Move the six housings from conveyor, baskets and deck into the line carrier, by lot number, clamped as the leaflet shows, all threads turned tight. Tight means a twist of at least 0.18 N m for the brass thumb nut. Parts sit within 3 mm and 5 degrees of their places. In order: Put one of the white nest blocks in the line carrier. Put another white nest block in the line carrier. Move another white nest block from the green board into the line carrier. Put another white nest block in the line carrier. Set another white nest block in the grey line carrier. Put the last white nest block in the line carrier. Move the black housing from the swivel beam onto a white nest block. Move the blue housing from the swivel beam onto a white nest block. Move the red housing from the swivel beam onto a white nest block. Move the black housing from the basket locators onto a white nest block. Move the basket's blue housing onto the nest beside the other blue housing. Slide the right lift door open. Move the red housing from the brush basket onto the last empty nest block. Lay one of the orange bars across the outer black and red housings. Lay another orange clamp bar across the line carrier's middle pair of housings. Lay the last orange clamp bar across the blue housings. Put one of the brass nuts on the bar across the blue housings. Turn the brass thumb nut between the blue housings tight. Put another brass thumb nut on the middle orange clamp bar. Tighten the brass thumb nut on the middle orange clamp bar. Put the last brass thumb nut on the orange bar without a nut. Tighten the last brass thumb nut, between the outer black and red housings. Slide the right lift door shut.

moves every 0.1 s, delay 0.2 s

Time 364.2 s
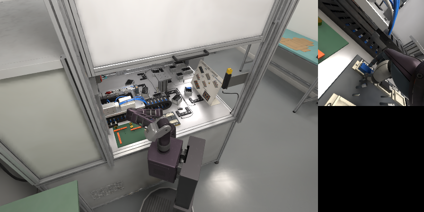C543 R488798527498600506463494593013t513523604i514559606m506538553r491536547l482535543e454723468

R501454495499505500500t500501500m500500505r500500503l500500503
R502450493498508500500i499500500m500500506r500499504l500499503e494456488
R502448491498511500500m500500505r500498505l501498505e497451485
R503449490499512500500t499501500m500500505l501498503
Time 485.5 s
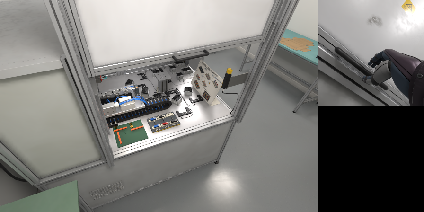C543 R478804786531554422520416450031t513518604i518562605m503563605r490565602l477566592e479774887

R503504493
hold
hold
hold
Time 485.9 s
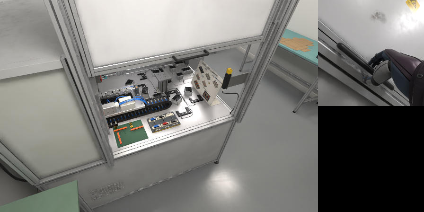C543 R480806782531554422520416450036t513515604i518564605m503565605r490565602l477566592e478775884

Rt500505500i500495500m500495500r500495500l500496500
hold
Ri500495500m500495500r500495500l500496500
Rt500504500i500495500m500495500r500495500l500496500
Rt500504500i500495500m500495500r500495500l500495500
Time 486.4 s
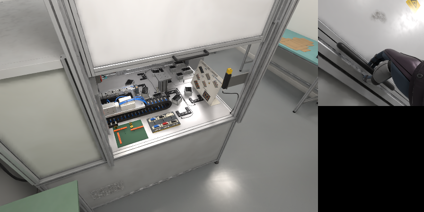C543 R479806782531554422520416450027t513519604i518559605m503560605r490560602l477563592e478775884

Ri500495500m500495500r500495500
Rt500504500i500495500m500495500r500495500l500495500
Rt500504500i500495500m500495500r500495500l500495500
Rt500504500i500495500m500495500r500495500l500495500
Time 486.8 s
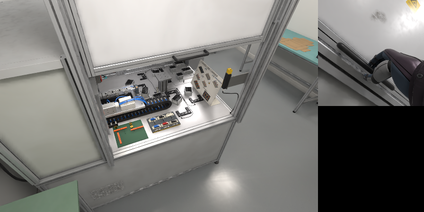C543 R479806782531554422520416450019t513523604i518554605m503555605r490555602l477558592e478775884

Rt500504500i500495500m500495500r500499500l500494500
Rt500504500i500499500m500495500l500494500
Rt500504500m500500499l500494500
Rt500505500m500501499l500499500
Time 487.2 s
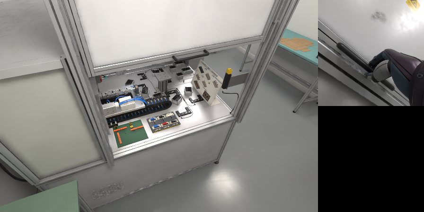C543 R480806782531554422520416450009t513528605i518550606m503550606r490552603l476551592e478775884

Rt500506498i499494498m500496498r500498499l501498499
Rt501516493i499488496m500492497r500497499l501497499
Rt503525487i499483493m501489496r500496498
R499498501t503527487i499483493r500496499
R499489502
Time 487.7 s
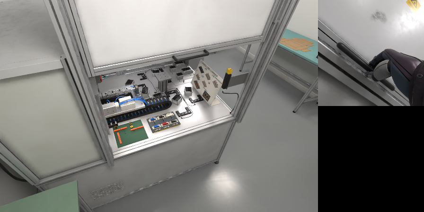C543 R480806782531554422520416450005t513530604i517548605m503549605r489551602l476550592e478775884

R499476502t503525488i500485494l501496499e510487501
R498459503t503527487i502487494m500494497e515479501
R498445503i501489495e518473501
R498436505i498491496m499497498r500498499e519469500
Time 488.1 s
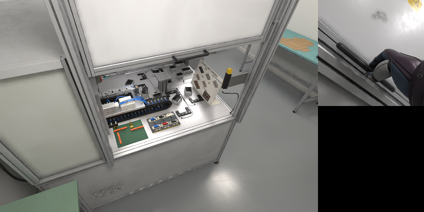C543 R480802782530555422521416449004t513528604i518545604m504545605r489549602l477548592e479773885

R498435505e518466499
R498436504t503530486m500496498l499500500e517464497
R498437504e515462495
R498437504e513461494
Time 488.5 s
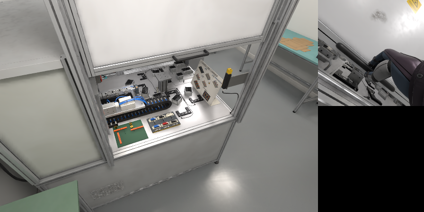C543 R480779782531555422521416449005t513528604i519546605m503546605r489549601l477548592e486761885

R498437504e511459494
R498438504t503529486i498489495r501497499l501498500e509457494
R498439504e507456495
R498437504e505451496
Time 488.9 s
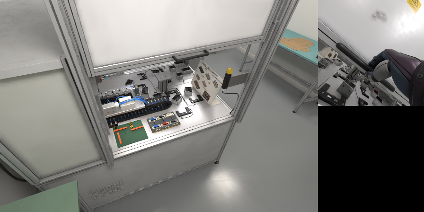C543 R480754782531555422521416449005t513529604i518546605m504546605r489549601l476548592e493742884

R497437504
R497437504e500451499
R498438504e497453500
R497438504e494453501
